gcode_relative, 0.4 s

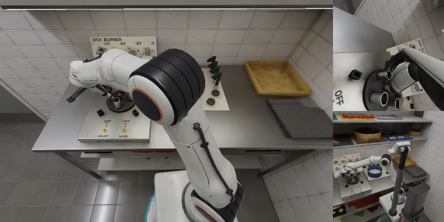R 606 417 131, 18 -29 -94, 85 53 0, 40, tips 21 35 177, 34 97 178, 8 97 178, -14 58 82, -31 58 75. Base. Camera 16 151 711, 60 -6 -80, -10 -100 0

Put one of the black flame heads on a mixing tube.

G91 G1 X-0.3 Y-0.3 Z6.0 A0.0 B0.0 C0.0 S50.9
M100 (thumb) 0.5 -4.6 0.0
M100 (index) 0.0 5.3 0.0
M100 (middle) 0.7 5.3 0.0
M100 (ring) 0.0 0.1 6.1
M100 (little) 0.6 -1.2 4.3
